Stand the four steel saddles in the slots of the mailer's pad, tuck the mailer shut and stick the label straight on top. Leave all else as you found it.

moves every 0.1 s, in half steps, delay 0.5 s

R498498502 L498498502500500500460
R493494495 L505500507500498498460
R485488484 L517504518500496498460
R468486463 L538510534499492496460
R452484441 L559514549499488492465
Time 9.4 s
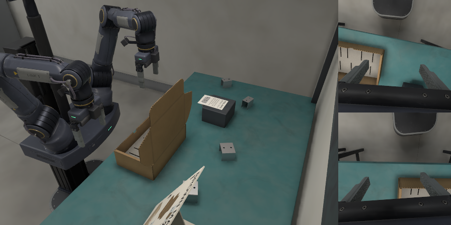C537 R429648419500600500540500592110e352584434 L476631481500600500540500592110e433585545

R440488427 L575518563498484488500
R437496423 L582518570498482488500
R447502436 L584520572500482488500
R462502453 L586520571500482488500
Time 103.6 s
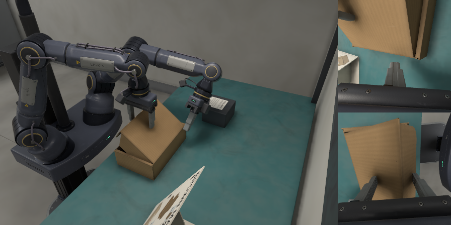C537 R470649434496600502413496549076e395579440 L508663432457581460541557571000e462603486

R500506498498500498500 L481502495
R503514495497500496500e502500510 L490498504
R505522495495500493500
R503528495492500487500
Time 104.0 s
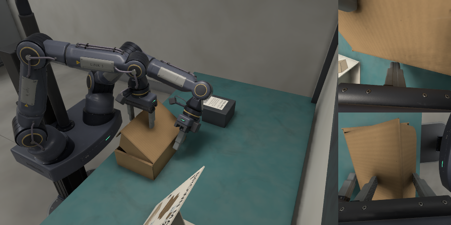C537 R470649434496600502413496549076e395579440 L498671419457581460541557571000e457604479

R500528498489500482500 L494500503
R498528498488500478500
R494526501486500476500
R494522501486500478500
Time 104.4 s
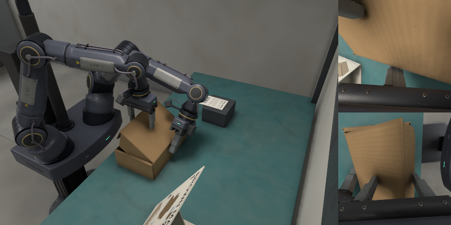C537 R471651433498600501413498549075e395578441 L496671418458581459541557571000e455602479

R494514501489500483500
R496508501494500491500
hold
R498502500500500498500
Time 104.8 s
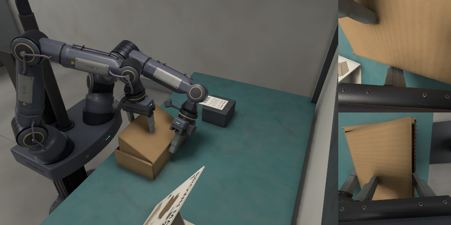C537 R471657434512599493414514549076e388576442 L496671418458581459541557571000e455602479

hold
hold
hold
R496490501 L501496504
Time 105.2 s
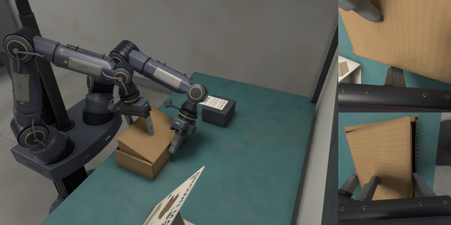C537 R470659434520597489415523548076e384575443 L496671418458581459541557571000e455602479

R492482503 L507488505
R483470509498500498500 L516472512
R470462517 L526456520
R454468528497500496500 L530438538500500498500
R444482531 L531430554501498494530e502480528
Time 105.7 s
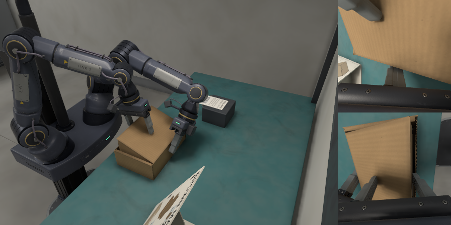C537 R470659434520597489415523548076e384575443 L496671418458581459541557571000e455602479

R452508528500500498500 L525434571502494488500e485462535
R465528520 L521440580503492483500e470448541
R480542511 L518450590502490477500e459440549
R489546506 L517458594504490473500
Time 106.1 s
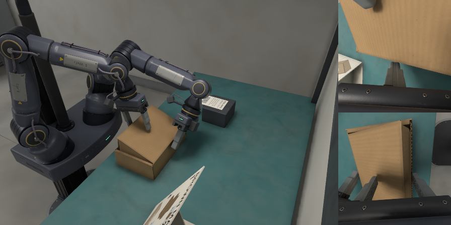C537 R466653436521597488416524548075e376573442 L500665421457581460541557571000e458602482

R496544501 L514464599504490473500
R498536500 L512468603504490475500
R498530500 L509476608505490479500
R498522500 L507482604503492481500e459466559
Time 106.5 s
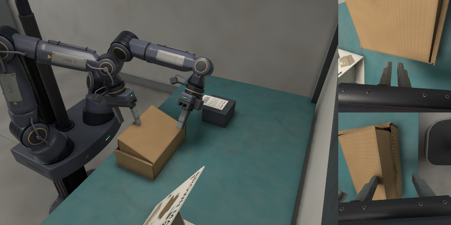C537 R457656441523597487416526548075e370572441 L506652436467585459543552574026e452591491

R498518500500500500500 L506484600503494481500
R498510500 L504486590503494483500
L503490568502494489500
R498502500 L503494546503496493500
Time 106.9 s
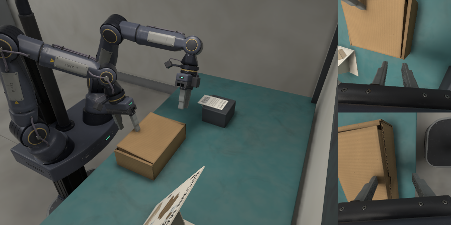C537 R457664441523597487416526548075e373572443 L509645457486590459546542578030e441581504

L501496522
hold
hold
hold
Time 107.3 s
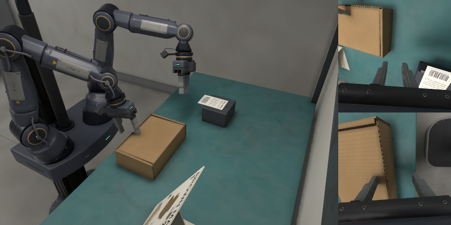C537 R457667441523596487416526548075e374573443 L510642476499592460546536581030e435576516

R498492500e499500506
R498480498 L496498501
R497458492
R493440481
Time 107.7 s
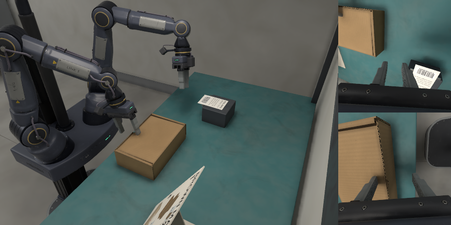C537 R457667441523596487416526548075e374573443 L511642480501592461546534582030e434575518

R489430467
R487432457
R487446459
R491464469
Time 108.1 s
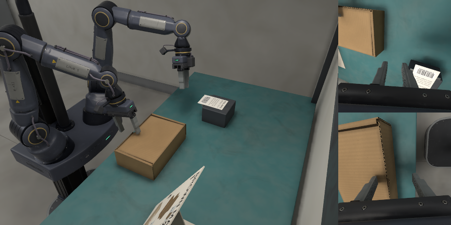C537 R457663441523597487416526548075e373572443 L511642481501592461546534582030e434575518

R496482485
hold
hold
hold
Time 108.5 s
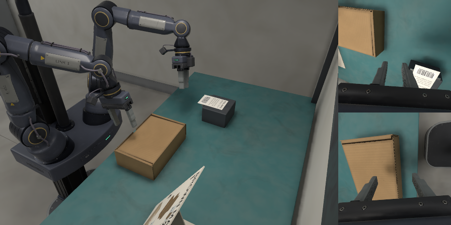C537 R454650433523597488416526548075e366572435 L511642480501592461546534582030e434575518

B496503500
B487511499
B474520499
L495496509498500498500 B466527499
L497498505 B464528499
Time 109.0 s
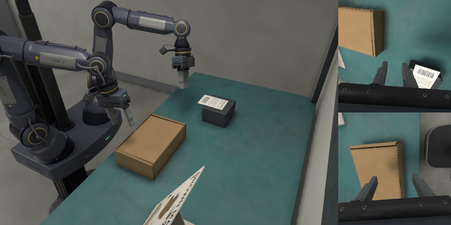C537 R454648431523597487416526548075e365572434 L511642480501592461546534582030e434575518

R498498502 B472523499
B486511499
hold
hold
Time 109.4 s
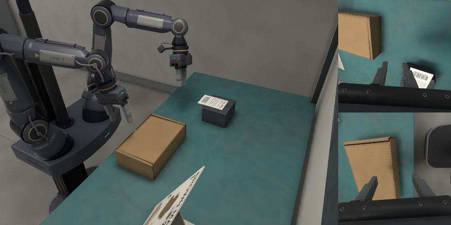C537 R450648441523597487416526548075e360572444 L506641490502592461546534582030e429575529

hold
hold
hold
hold
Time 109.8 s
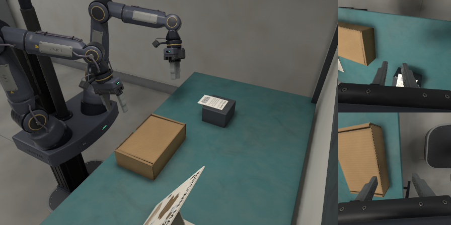C537 R446647450523597487416526548075e357572453 L503642499502592460547534581030e426575537

hold
hold
L500504502500502498500
L504512501501504496500
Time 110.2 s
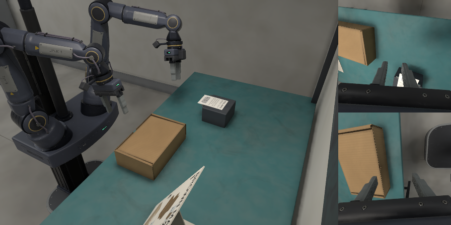C537 R446647450522597487416526548075e357572453 L503642499502592461547534582030e426575537

L509522503503508491500e507502507
L511534504504512487500e510502515
L515542506503516483500e513502518
L517550505505520479500e515502520
L521556505506526475500e518504523
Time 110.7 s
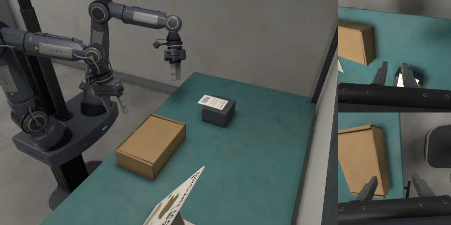C537 R446648450522597487416526548075e357572453 L504643499502592461548533581030e426575537

L519558503507530470500e519506527
L518556501507534467500e517506530
L515552496508540460500e516504534
L515546492509544456500e514504536
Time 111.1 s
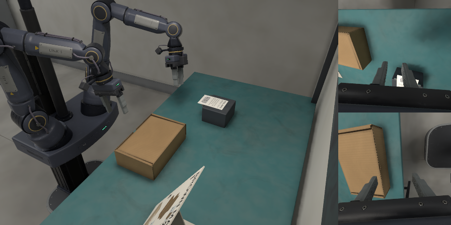C537 R446647450523597487416526548075e357572453 L507651500508593463560525576030e429576540

L512536484509546452500e510506539
L506524477508548448500e508506539
L501508469507550442500e502504538
L506498475507546440500e504504536
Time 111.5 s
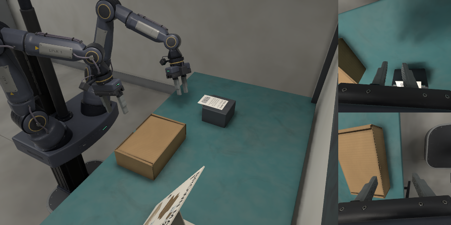C537 R446647450523597487416526548075e357572453 L511664500521591464580505559030e433577546

L519492491507536440500e505506532
L527486504507526440500
L524478508507520440500
L518470511507516442500
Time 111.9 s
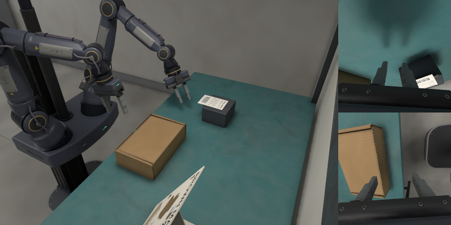C537 R446647450523597487416526548075e357572453 L513669495540582459591470528030e434578554

L510466513509514444500e502506524
L506464513510512448500e502506524
L502464514509508454500e501506520
L498462512508506458500e500504514
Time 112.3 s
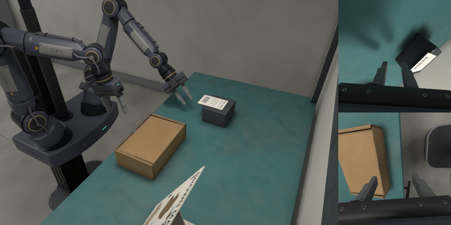C537 R446648450522597487416526548075e357572453 L518667495561563452574433507030e435579560

L494464511508504462500e500502512
L492468511507502467500e500502510
L491474509506500473500e499504508
L493480507503500481500e499502506
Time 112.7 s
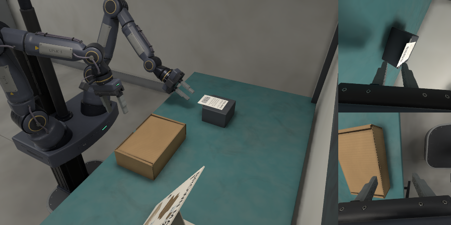C537 R446648450522597487416526548075e357572453 L520660497576541450545411496030e435580565

L495486505502500489500e501500504
Le502500502
L498498500
hold
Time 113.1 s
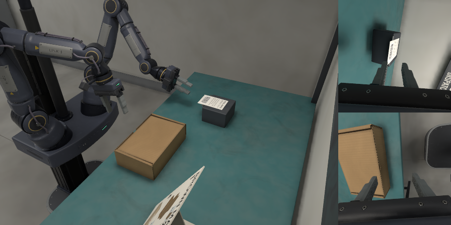C537 R446648450522597487416526548075e357572453 L519654500583524450523403491030e435581567

hold
L503506495500500498500
L513518490
L527532481
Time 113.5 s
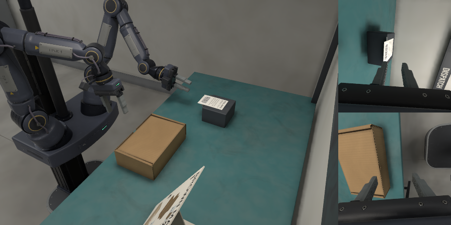C537 R446648450522597487416526548075e357572453 L518652500584521450518402489030e435580568

L537538476
L542536473
L542528473
L537518476
L531510479502502500500
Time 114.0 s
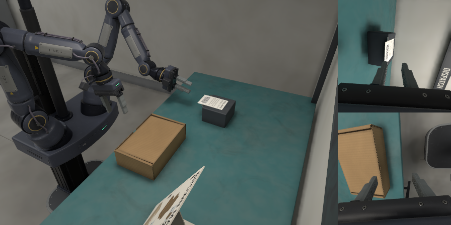C537 R446648450522597487416526548075e357572453 L520655499584521450518402490030e441583566

L524506484
L515502490
L505500495
hold
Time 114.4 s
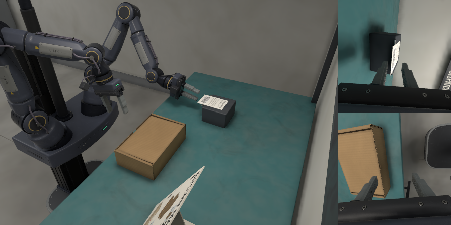C537 R446648450523597487416526548075e357572453 L530662493584520450518402490030e453589561

hold
L498498500500500498470
hold
hold
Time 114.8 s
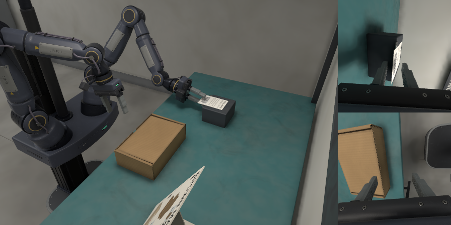C537 R446648450522597487416526548075e357572453 L534664490584521449518402489030e455591560

hold
hold
hold
R500500498500500500460
R509500492500500500460 L496500503
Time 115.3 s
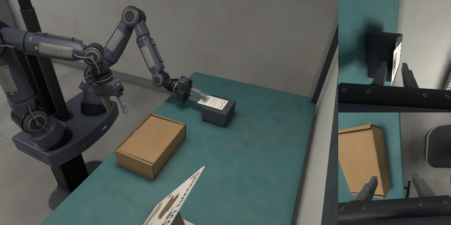C537 R446648450522597487416526548075e357572453 L535664490584520449517402489022e456591560

R521500482500500500460 L494490503
R542500469 L489472506
R558500456 L481452509
R572500446500500498460 L471440507500500500500
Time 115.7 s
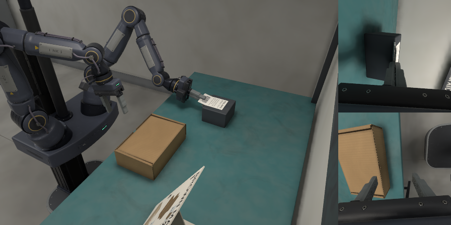C537 R446648450522597487416526548075e357572453 L535663490584519449516402490000e456591560

R580502441500498498460 L460442500
R583502436500498498465 L440454489
R581502438e589530498 L423470476500498500500
R578502441e586534494 L407484464
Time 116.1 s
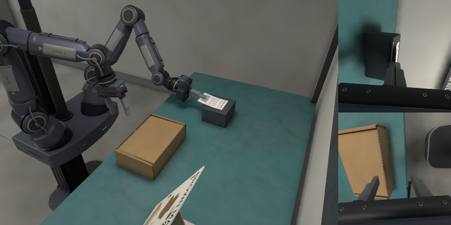C537 R453648445522597487416526548054e365572455 L534659491584520449517402489000e451587561

R569502449 L402492455
R550500460 L404498446500498500500
R534498472 L411498437
R516498487 L420500428e524504458
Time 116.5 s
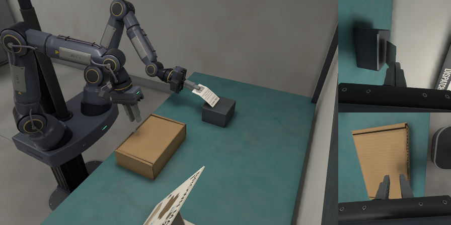C537 R469648433522597487416526547006e383577455 L524649490584520449517402489000e439581563

L427498421
L430500414
R496498501500500500500 L431498412
L431498410500498500500
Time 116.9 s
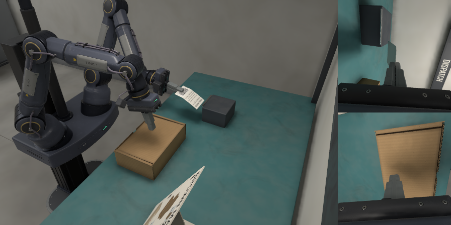C537 R482649424522597487416526547000e395583453 L505648480585520451517402490000e436579559

L431498412
L434500413
L436502417e506522412
L441510422e505526414
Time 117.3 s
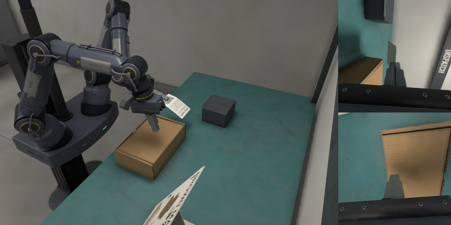C537 R484649423523597487416526547000e396583453 L490648464585520451517402489000e442581546

L451520435e502526421
L464528451
L479534469
L490534485
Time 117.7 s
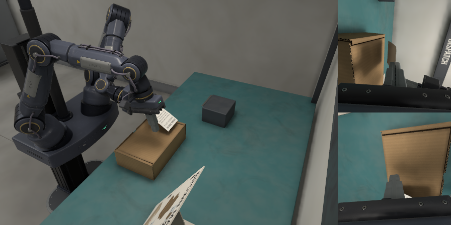C537 R484649423523597487416526547000e396583453 L477648446585520452517402489000e443584527

L495532495
L496524499
L498516500
hold
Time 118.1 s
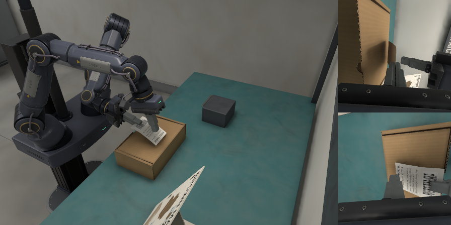C537 R484649423523597487416526547000e396583453 L468653433585520452517402489000e443589513

hold
hold
hold
hold
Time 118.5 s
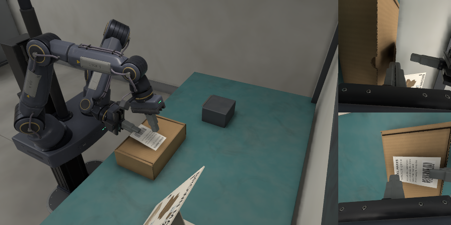C537 R484649423523597487416526547000e396583453 L467659432585520452517402490000e444592508

L500498502
L501500504
hold
hold
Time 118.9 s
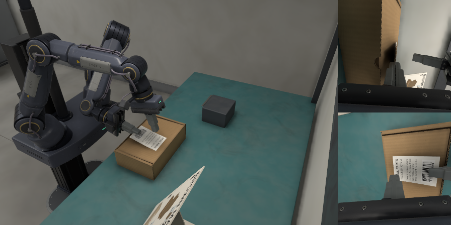C537 R484649423523597487416526547000e396583453 L467660432585520452517402489000e444592508

L498498500
R498500500
R498510500
R498524500
R498540502
R498552502
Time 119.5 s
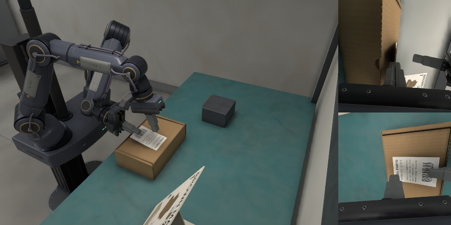C537 R484649423523597487416526547000e396583453 L467660432585520452517402489000e444592508

R498550502
R498542500
R498528500
R498518502
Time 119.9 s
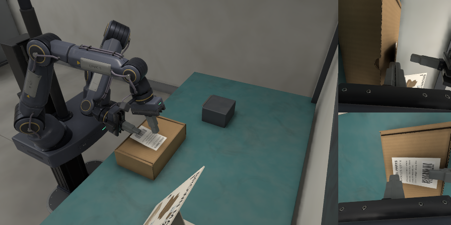C537 R484652423523597487416526547000e396583453 L467660432585520452517402489000e444592508

R498512502
R498512502 L498498502500500500512
hold
hold
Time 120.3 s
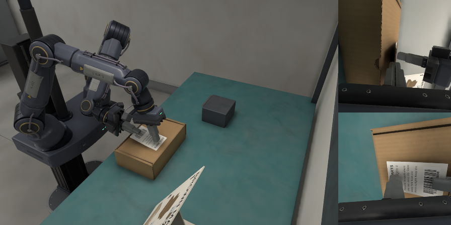C537 R484662423523597487416526547000e398584453 L467660432585520452517402489000e444592508

hold
hold
hold
L496498503
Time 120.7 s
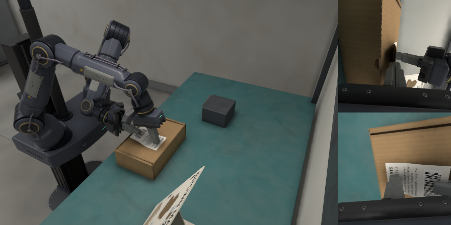C537 R484663422523596487416527547000e398584452 L467660432585520452518402490002e444592508

L491498506
L483498509
L473496519
L464492528500500500540
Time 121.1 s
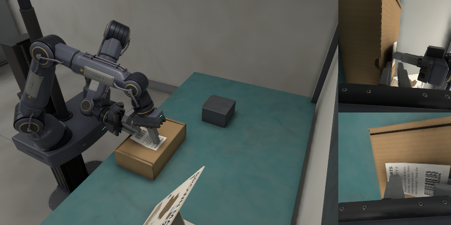C537 R484663422523596487416527547000e398584452 L467660432585520452517402489012e444592508

R498502502 L459486545500500500540e487484518
R498494502 L457480560500498500540e487478530
R491478508503500504500 L463472573500498500540
R482466513506500509528 L468470576500500500534
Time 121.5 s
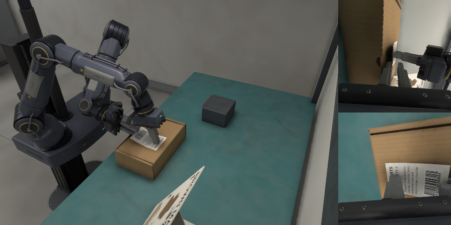C537 R484663422523596487416526547000e398584452 L464659434585520452517402490012e443591508

R465466522509500517500e496496503 L476476563
R452480528514500524500e500498502 L485484543
R452498528514500524500 L493490519
R457514521512500522500 L497496509
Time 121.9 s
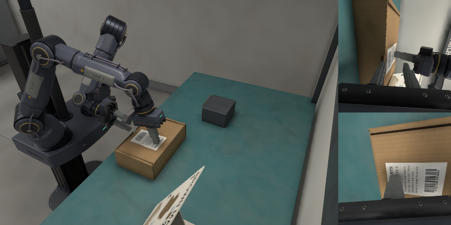C537 R483662423522597488416525547000e398584452 L456656445585521452518402489050e439586515

R470524515509500517500
R483528509
R492526503
R496520501500500500500
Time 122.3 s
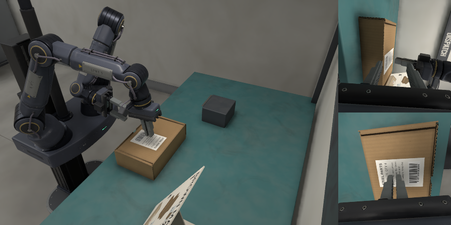C537 R475657428508600496413509549021e397584452 L453652454585521452518402489066e437582522

R498514500
hold
R500500500
R498488500
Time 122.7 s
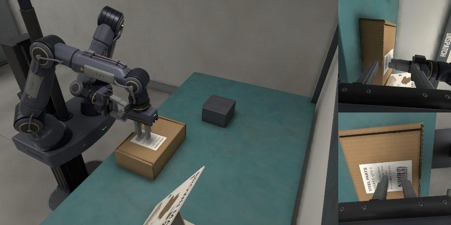C537 R471663430501600500413501549028e398584452 L453652455585521452518402489070e437582522

R494464501
R488440500500500500540
R472424492500500500540 L496498501
R457416485500500500540
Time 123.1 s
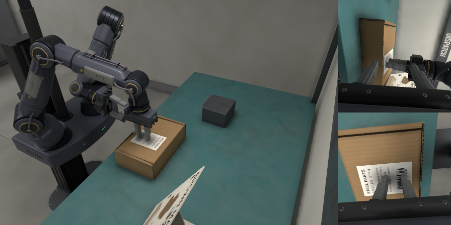C537 R471664430501600500413501549028e398584452 L453652455585521452518402489070e437582522

R444416479500500500540e446474492
R442426479500500500532
R453444483
R468464489
